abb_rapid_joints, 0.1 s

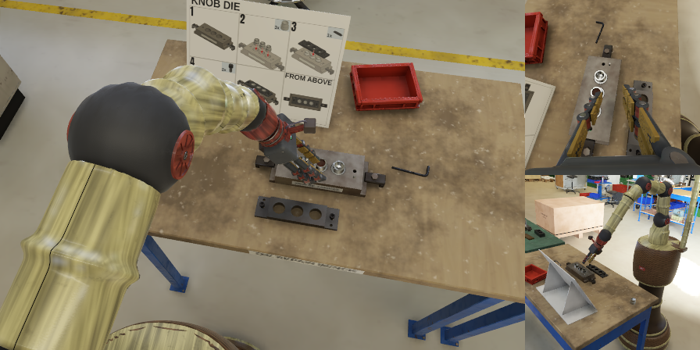R joints 9 6 64 73 -54 39 -63, 582 -233 107, 8 -53 -84, -99 -13 -2, 41. Torso joints 306. Base. Camera 89 -196 968, 47 8 -88, 13 -99 -2
MoveAbsJ [9.3,6.5,63.5,72.9,-54.0,39.2,-62.8], vmax, fine, tool0;
g_MoveTo 41.5;
Set_torso [306.3];
Set_base [0.0,0.0,0.0];

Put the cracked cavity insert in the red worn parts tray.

MoveAbsJ [6.3,9.3,66.6,67.2,-65.6,44.6,-53.9], vmax, fine, tool0;
Set_base [0.0,-0.1,0.0];
